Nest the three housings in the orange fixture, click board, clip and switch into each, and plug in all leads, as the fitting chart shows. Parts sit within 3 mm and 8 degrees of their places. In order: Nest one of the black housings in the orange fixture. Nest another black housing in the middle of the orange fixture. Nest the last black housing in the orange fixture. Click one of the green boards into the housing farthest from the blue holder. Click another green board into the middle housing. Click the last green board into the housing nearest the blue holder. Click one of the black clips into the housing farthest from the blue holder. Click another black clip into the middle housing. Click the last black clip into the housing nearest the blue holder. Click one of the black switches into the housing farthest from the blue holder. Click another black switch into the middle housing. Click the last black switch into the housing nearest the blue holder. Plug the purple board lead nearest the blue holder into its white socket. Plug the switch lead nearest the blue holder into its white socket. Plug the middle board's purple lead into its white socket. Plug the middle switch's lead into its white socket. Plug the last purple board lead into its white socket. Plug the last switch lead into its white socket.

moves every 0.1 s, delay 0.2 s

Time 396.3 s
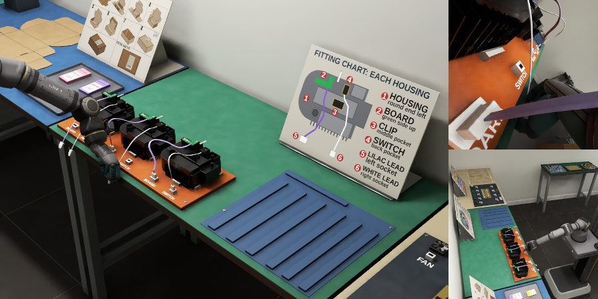C533 R414777634492599485566494425001t515528590i515547592m506537555e342685630

R500493499504500497500t502515492i501486490
R500485499508500493500t502516492i501485490
R499478498511499489500
R501473499514498487500t503516491
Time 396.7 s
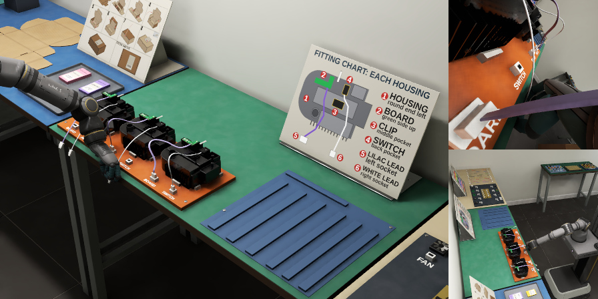C533 R414776634493599487566495425001t514528590i516547592m506537553e341684630

R504472500516498486500
R511473504516499485500
R517475509516500484500
R523482514514500484500
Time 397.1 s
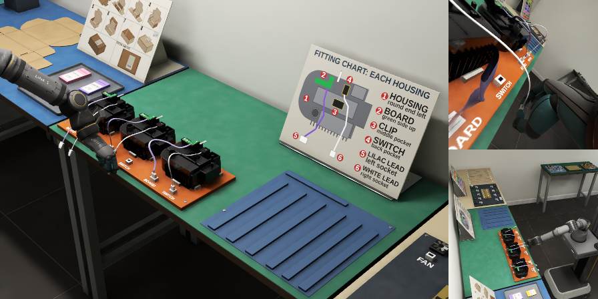C533 R415767634508600503567497426001t514529590i516547592m506538553e334674629

R527489517513500486500
R524500516510500490500
R519507514506500494500
R511508508503500497500
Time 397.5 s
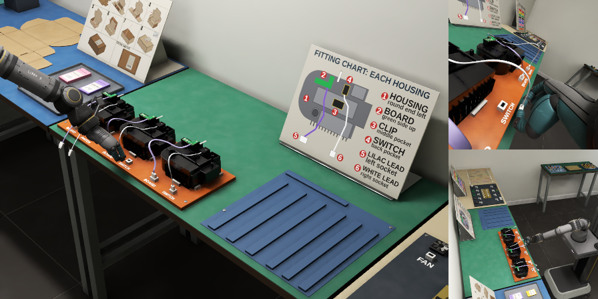C533 R423760639527594521567498425001t514529590i516547592m506538553e330672629

R505504504
hold
hold
hold
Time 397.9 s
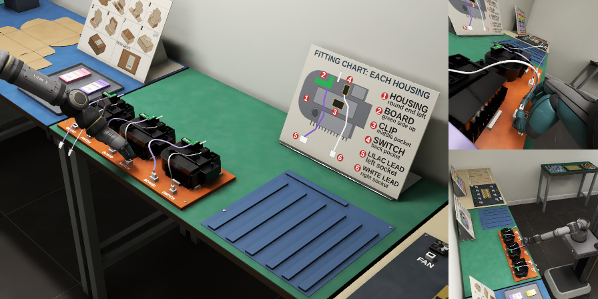C533 R428762643532591526566499425001t514529591i516547593m506538553e332677631

R501500499498505500500
R501501500496510501500
R500502500496509501500
R500502500497505500500
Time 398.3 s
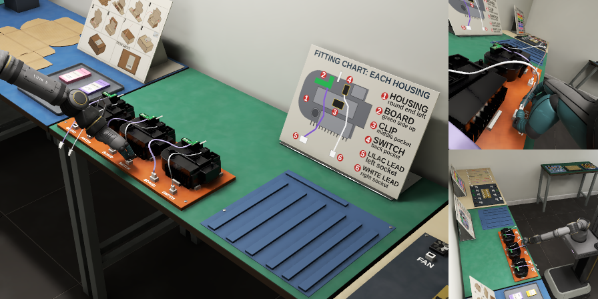C533 R428762643533591524564498423001t514529590i516547593m506538553e332677631

R500502499
R501502500
hold
hold
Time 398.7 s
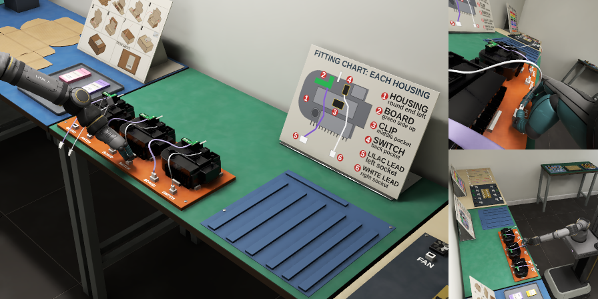C533 R428763643534592519559495419001t514529590i516547593m506538553e332680632

hold
R500500499500501501500t504516491i503484489
hold
R500501500
R500502500
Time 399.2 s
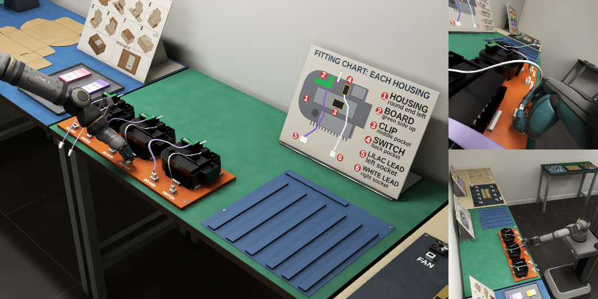C533 R428763643534592519559495419001t514529590i516547593m506538553e332680632

R500503500500499500500
R501503500500498500500
R501504500500501500500
R501504500500504500500
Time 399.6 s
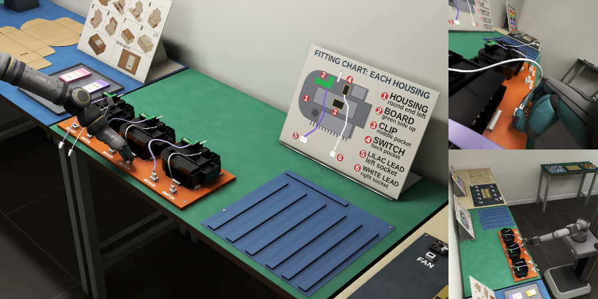C533 R428763643533592519559495419001t516528591i515547592m506538553e332680632

R501504500500503500500
R501505500500500500500
hold
hold
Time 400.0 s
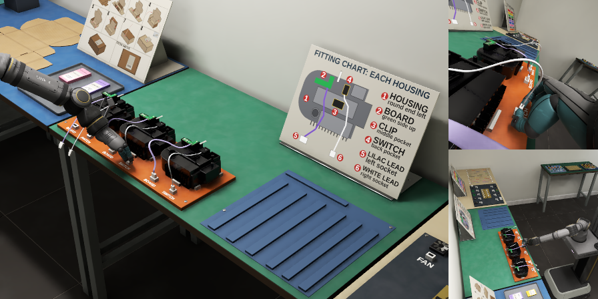C533 R428764643534592518557495418001t516528590i516547592m506538553e332681632

hold
R501503500500497500500t501519489i504482487
R501501500500493500500t501520488i504481486
R501500500500489500500
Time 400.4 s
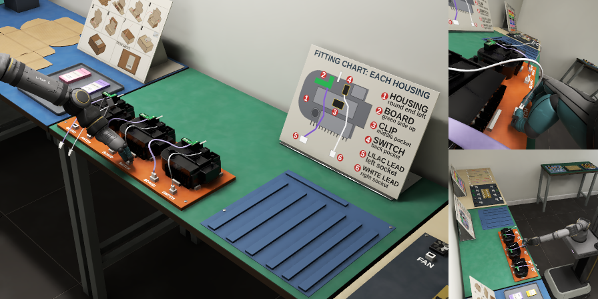C533 R428764643534592519558495418001t516528590i516547592m506538553e332681632

R502500500500486500500
R502500500500485500500
R501501500500487500500
R501501500500491500500
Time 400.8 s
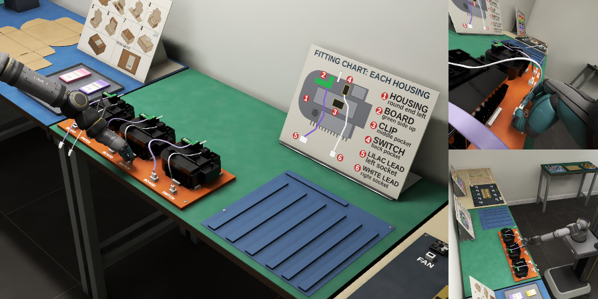C533 R428764643531592523568495427001t516528591i516547592m506538553e332679632

R501502500
R501503500
hold
R501504500
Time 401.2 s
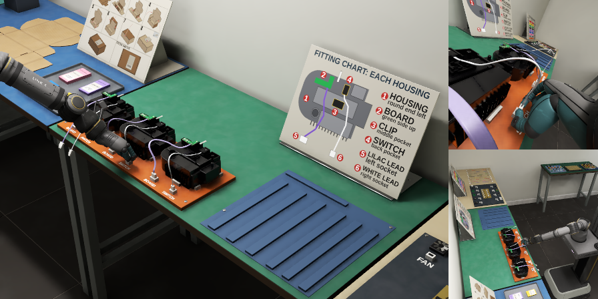C533 R428764643529592526576495435001t516528591i516547592m506538553e332677631

hold
hold
R501504501500503501500t502522486i505479483
R501505501500505501500t502523485i505478482
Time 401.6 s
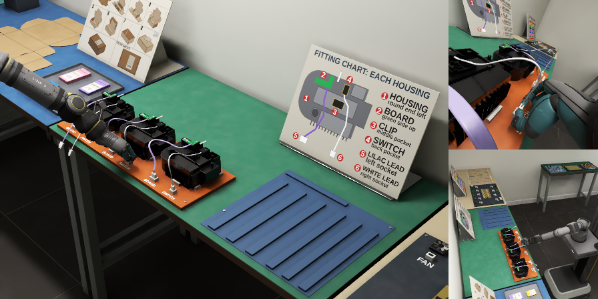C533 R428764643529592526576495435001t516528591i516547592m506538553e332677631

R501506501500503501500t502523484
R501506501500500500500
R501506501500500500500
R501507501500502500500
